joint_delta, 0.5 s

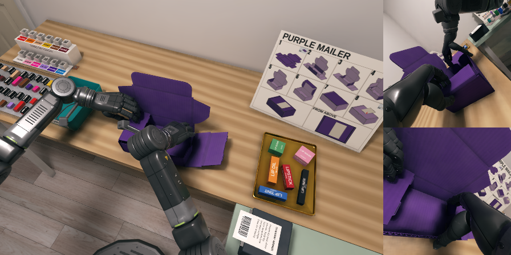R joints 32 11 -45 100 -5 -91 55, 500 -71 63, 8 -3 -100, 97 -22 8, 96, tips 14 -14 122, 21 102 125, 4 107 126, -13 109 121, -28 103 103. L joints 33 21 -20 72 92 -70 -81, 529 101 77, 21 -49 -85, -9 85 -52, 29, tips 14 -24 124, 21 -69 125, 4 -68 126, -12 -69 122, -28 -71 109. Torso joints 335. Base. Camera 132 -252 754, 54 18 -83, 34 -94 2

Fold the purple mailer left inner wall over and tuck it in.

R499498509488520499498492t504504502i500503499m500500500r501487503l500501499 L504509475533453517535497t501498500i500500500m500500500l500501500
